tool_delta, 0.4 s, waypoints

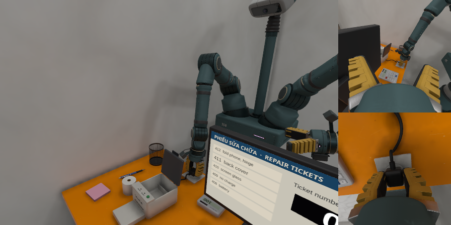R 127 574 791, -10 99 -8, -67 0 74, 33. L 376 273 546, -87 15 47, 48 3 88, 87. Camera 1356, 0 32 95, 100 -1 0

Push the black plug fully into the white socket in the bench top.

R499500513500501499470 L500499500500500500501
